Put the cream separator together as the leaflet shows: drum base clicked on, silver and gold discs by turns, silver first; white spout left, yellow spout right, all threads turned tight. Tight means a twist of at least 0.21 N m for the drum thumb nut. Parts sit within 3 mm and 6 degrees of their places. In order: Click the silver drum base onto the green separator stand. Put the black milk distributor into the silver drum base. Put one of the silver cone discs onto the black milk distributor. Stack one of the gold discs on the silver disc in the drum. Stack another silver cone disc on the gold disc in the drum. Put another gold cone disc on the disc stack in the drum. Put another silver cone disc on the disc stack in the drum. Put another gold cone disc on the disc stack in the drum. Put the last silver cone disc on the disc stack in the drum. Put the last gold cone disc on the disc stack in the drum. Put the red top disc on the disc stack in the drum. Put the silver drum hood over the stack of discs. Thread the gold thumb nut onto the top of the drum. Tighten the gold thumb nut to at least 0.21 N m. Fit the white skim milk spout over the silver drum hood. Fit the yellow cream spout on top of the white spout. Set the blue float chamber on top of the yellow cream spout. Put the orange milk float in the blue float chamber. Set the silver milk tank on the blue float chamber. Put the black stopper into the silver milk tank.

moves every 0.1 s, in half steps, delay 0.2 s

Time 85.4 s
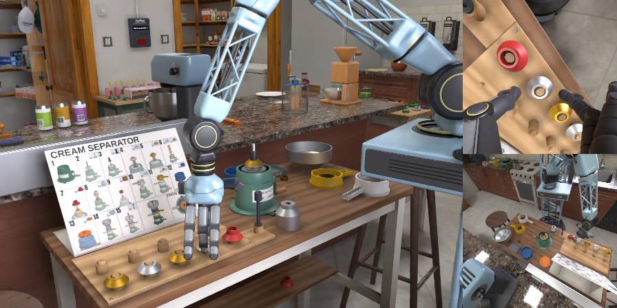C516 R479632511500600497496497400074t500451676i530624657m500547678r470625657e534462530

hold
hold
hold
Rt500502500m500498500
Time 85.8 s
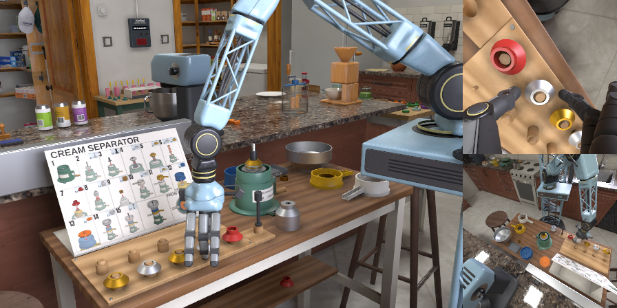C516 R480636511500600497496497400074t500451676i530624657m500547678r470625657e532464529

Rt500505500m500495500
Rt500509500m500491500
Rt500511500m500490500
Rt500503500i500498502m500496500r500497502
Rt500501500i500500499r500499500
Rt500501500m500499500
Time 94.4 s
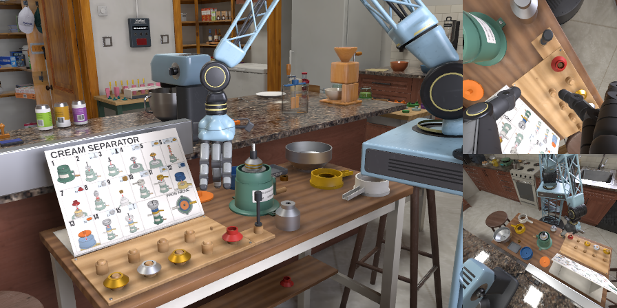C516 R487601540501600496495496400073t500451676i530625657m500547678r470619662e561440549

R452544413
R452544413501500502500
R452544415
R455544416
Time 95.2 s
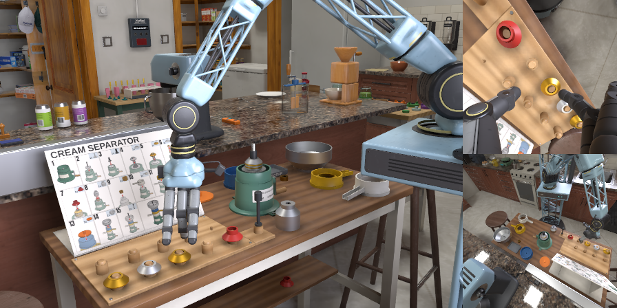C516 R466619504501600497495497400073t500451676i530625657m500547678r470619662e536459530

R493514486
hold
hold
hold
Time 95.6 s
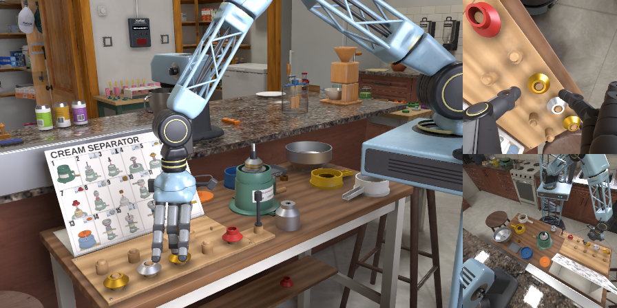C516 R463624498500600497495497400073t500451676i530625657m500547678r470619662e531465525

hold
hold
R501514502
R499530503
R499544503
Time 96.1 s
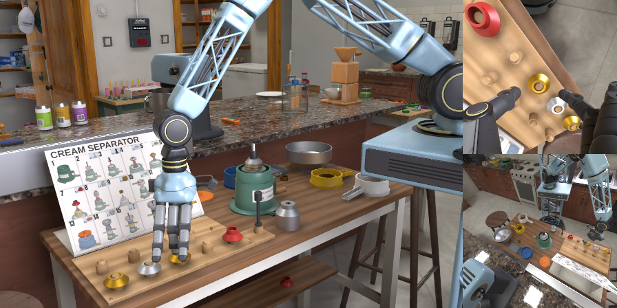C516 R463624498500600497495497400073t500451676i530625657m500547678r470619662e531464525

R500544500e483526487
R502536499
R499526498501500502500
R501514502
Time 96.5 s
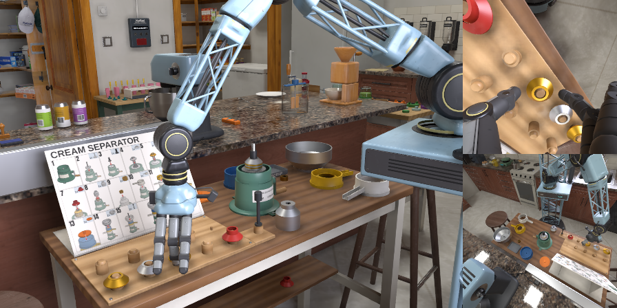C516 R463632498500600497495497400073t500451676i530625657m500547678r470619662e528470524

hold
hold
hold
Rt500502500m500498500
Rt500505500m500495500
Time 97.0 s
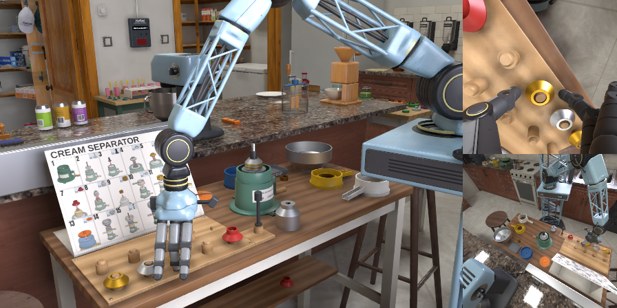C516 R463636498500600497495497400073t500451676i530625657m500547678r470619662e526472522

Rt500509500m500491500
Rt500510500m500490500
Rt500503500i500499501m500496500r500504496
Ri500500499r500506495
Rt500502500m500498500
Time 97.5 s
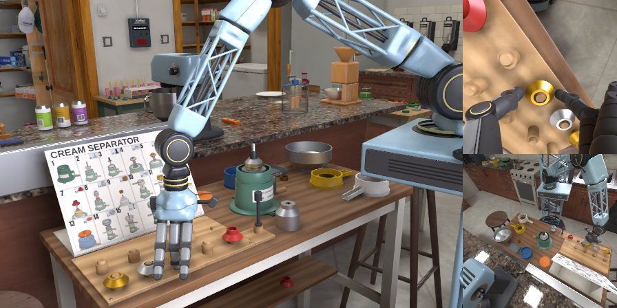C516 R463636498500600497495497400057t500459676i530624657m500539678r470619662e526472522

Rt500502500i500501499
Rt500503500i500500499m500496499r500500499
Ri500499500m500496499r500497503
R500496500i500499501r500496503
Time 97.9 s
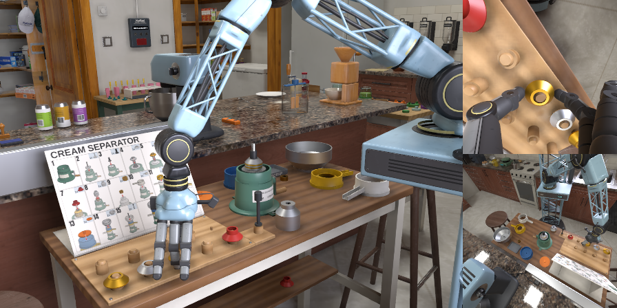C516 R463636498500600497495497400056t500459676i530621661m500538678r470624658e526472522

R500482500t500503500i500501499r500493506
R501464502i500502498r500494504
R507448512r500495504
R516442526i500498502r500497502
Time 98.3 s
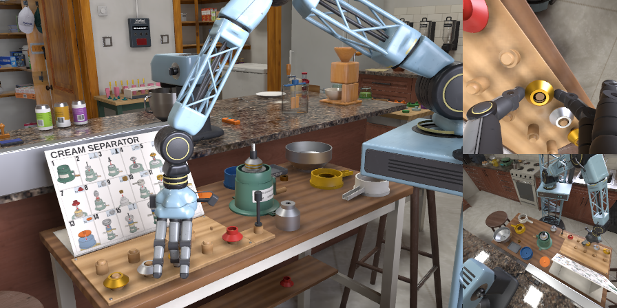C516 R463633498500600497495497400054t500459676i530618663m500537678r470618663e527471523

R529446551i500495503
R541450572
R547454583i500499501r500499501
R547454583i500499500
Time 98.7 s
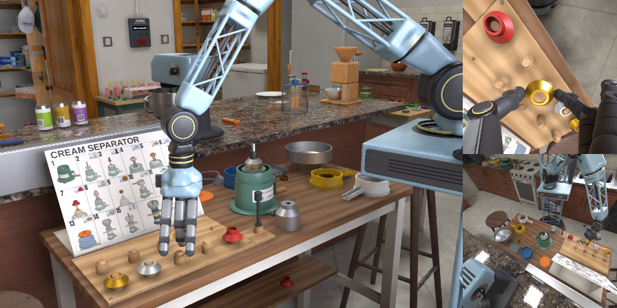C516 R466623504499600497495497400054t500460676i530616664m500537678r470614665e534462527

R547454583
R548454585i500499500
R548454585i500501500
R547454583
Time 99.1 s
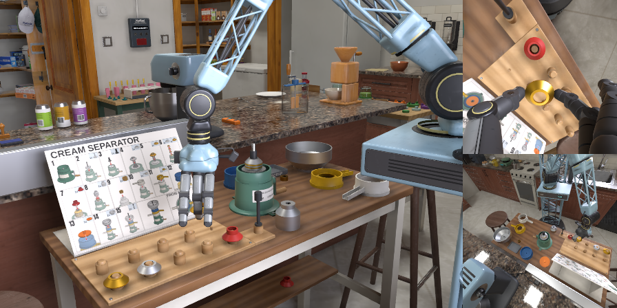C516 R477612523499600497496497400054t500460676i530612666m500537678r470613666e545451538

R547454583
R547454583
R548454585
R548454585e560468525
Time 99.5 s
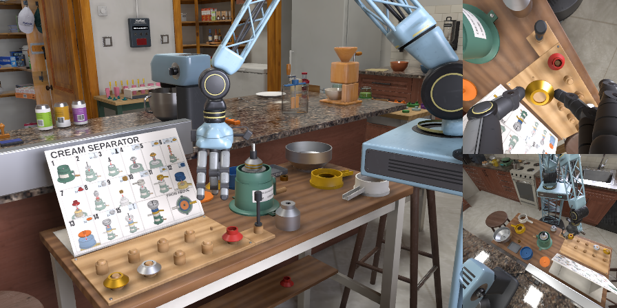C516 R486604539499600497495497400054t500460676i530614666m500537678r470613666e557443548

R545454584
R547454583
R547454583
R548454585
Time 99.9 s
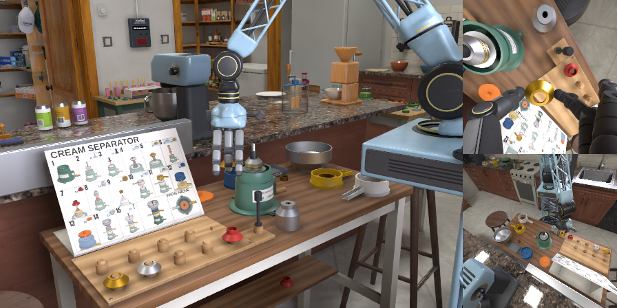C516 R497593558499600497496497400054t500460676i530613666m500537678r470613666e571436554

R548458585
R548464585
R548480585
R544496580
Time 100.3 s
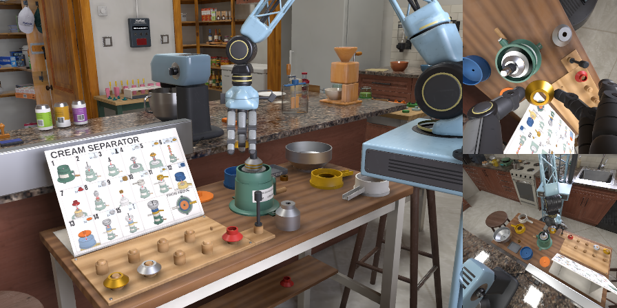C516 R506584574499600497496497400054t500460676i530613666m500537678r470613666e584431559

R531514557
R517524530502500499500
R506520511
hold
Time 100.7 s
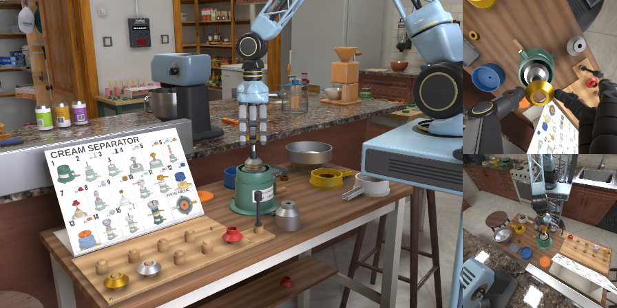C516 R515584591499600496495496400054t500460676i530613666m500537678r470613666e590430564

hold
hold
hold
hold
